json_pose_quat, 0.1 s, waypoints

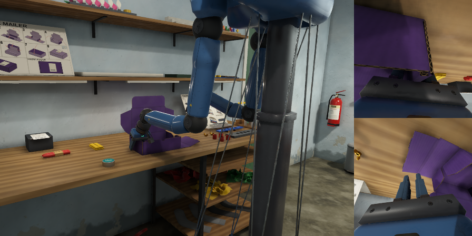R 485 -147 115, 35 -1 -94, -34 93 -14, 18. L 556 211 25, 52 -3 -85, 16 98 7, 38. Base. Camera -533 974 424, 70 -69 -17, -70 -71 2
{"right": {"position": [0.485, -0.147, 0.115], "rotation": [0.175, -0.180, 0.967, -0.037], "gripper": 0.018}, "left": {"position": [0.556, 0.211, 0.025], "rotation": [0.272, 0.087, 0.958, 0.010], "gripper": 0.038}, "base": [0.000, 0.000, 0.000]}

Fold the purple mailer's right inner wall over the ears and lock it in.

{"right": {"position": [0.487, -0.174, 0.087], "rotation": [0.155, -0.044, 0.987, -0.004], "gripper": 0.016}, "left": {"position": [0.557, 0.211, 0.018], "rotation": [0.277, 0.088, 0.957, 0.009]}}
